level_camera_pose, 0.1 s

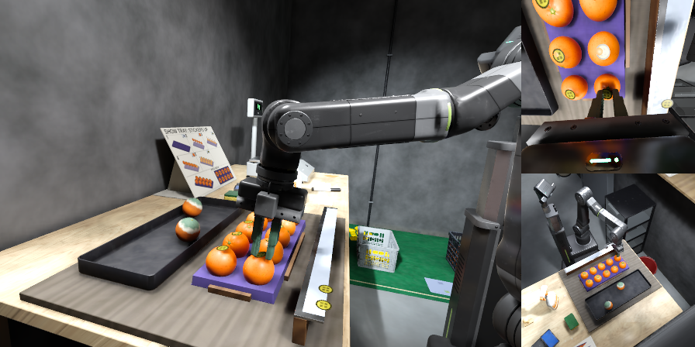R 15 230 466, -11 99 3, 95 12 -29, 16. Base. Camera 319, 1 19 98, 100 -5 0
R504557366489599503595512471016 B500500500

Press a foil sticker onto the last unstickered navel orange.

R504559366490599503595510471016
